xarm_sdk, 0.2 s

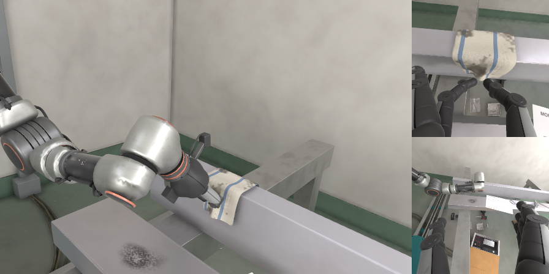R 530 -33 998, 17 89 -41, 96 -6 28, 126, tips 0 -75 145, 23 74 147, 0 74 147, -23 74 147. L 594 578 692, 0 67 -74, 100 0 0, 11, tips 0 15 145, 23 -99 132, 0 -14 146, -23 -99 132. Camera 971 112 1073, -60 71 -37, 74 66 7
right.set_servo_cartesian([529.6, -33.1, 998.1, 146.3, -60.1, 116.5])
right.set_gripper_position(850)
right.move_thumb(0.0, -75.3, 145.1)
right.move_index(23.0, 73.6, 146.7)
right.move_middle(0.0, 73.6, 146.7)
right.move_ring(-23.0, 73.6, 146.7)
left.set_servo_cartesian([594.3, 577.7, 692.4, 179.8, -41.9, 90.1])
left.set_gripper_position(71)
left.move_thumb(0.0, 14.6, 144.8)
left.move_index(23.0, -99.4, 132.1)
left.move_middle(0.0, -13.6, 146.4)
left.move_ring(-23.0, -99.4, 132.1)

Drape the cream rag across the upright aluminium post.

left.set_servo_cartesian([594.7, 574.7, 693.4, 179.9, -42.0, 90.1])
left.set_gripper_position(129)
left.move_thumb(0.0, 19.4, 144.8)
left.move_index(23.0, -103.4, 129.1)
left.move_middle(0.0, -17.6, 146.2)
left.move_ring(-23.0, -103.4, 129.1)
